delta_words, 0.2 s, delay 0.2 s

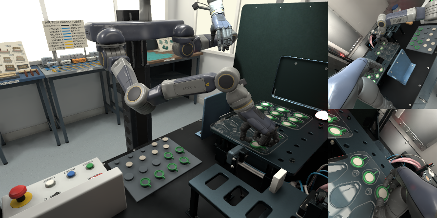R 293 385 516, 1 100 0, 87 -1 -49, 17, tips 17 24 107, 17 68 108, 6 45 62, -10 42 56, -22 42 51. L 245 148 966, 0 100 0, -16 0 99, 96, tips 15 12 123, 21 -106 124, 4 -106 125, -13 -107 122, -28 -104 102. Base. Camera 1323, 0 44 90, 100 0 0

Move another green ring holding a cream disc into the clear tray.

R left 1 up 1 open 2t500498500i500502500m500499501r500500500l500500500 L right 0 B500500500
